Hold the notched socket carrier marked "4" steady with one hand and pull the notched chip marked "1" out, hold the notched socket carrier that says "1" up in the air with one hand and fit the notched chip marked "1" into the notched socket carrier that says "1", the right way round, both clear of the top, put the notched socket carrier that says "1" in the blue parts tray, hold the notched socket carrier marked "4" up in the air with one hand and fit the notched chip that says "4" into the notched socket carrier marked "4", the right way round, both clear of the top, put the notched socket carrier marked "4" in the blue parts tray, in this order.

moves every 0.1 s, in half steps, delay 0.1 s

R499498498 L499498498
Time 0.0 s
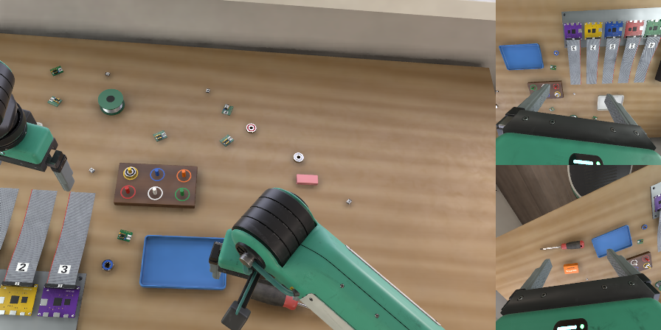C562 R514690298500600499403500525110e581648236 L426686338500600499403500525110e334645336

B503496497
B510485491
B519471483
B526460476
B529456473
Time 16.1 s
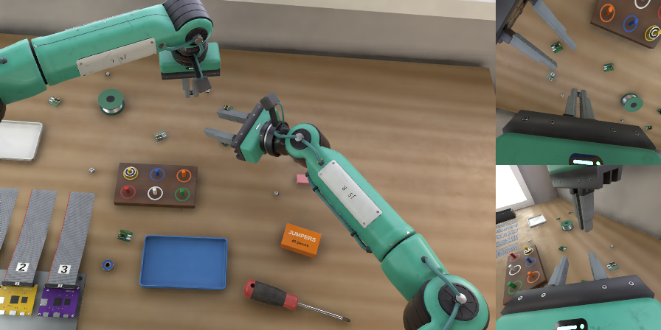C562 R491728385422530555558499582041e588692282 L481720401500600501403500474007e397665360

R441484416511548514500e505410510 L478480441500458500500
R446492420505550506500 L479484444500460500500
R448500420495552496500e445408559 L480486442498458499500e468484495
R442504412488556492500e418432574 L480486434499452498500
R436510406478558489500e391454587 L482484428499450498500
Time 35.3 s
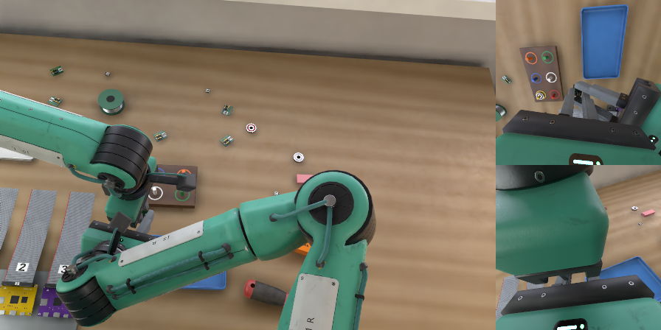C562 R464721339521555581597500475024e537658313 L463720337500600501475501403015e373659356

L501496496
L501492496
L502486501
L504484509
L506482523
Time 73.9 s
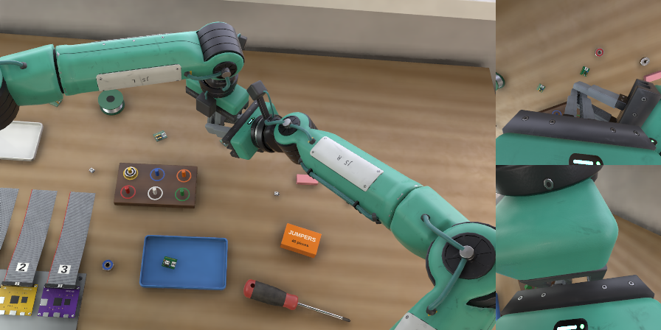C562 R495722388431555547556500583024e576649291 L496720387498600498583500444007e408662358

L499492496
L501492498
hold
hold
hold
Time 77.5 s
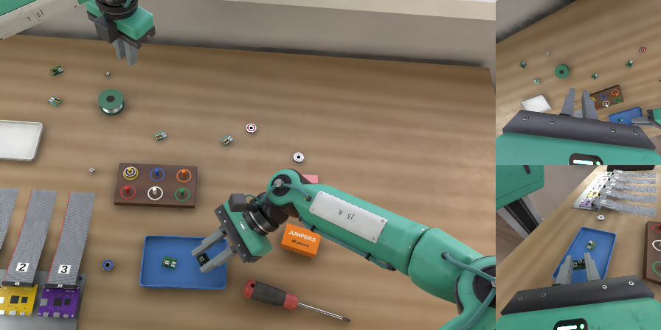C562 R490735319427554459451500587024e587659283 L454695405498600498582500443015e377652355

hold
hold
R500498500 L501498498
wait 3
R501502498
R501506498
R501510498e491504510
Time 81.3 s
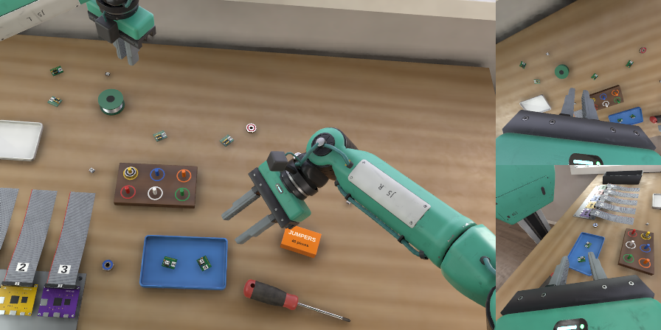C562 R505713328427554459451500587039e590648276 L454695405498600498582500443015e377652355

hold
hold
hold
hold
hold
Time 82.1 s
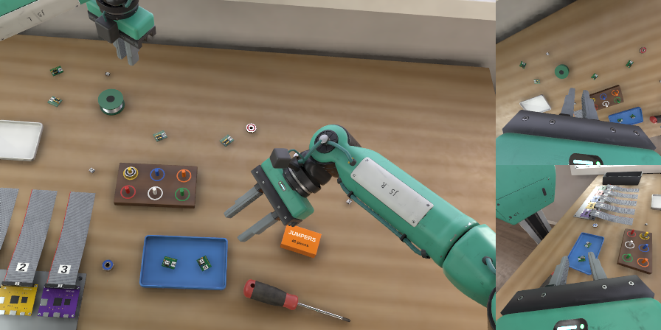C562 R506712328427554459451500587039e590648276 L454695405498600498582500443015e377652355

done
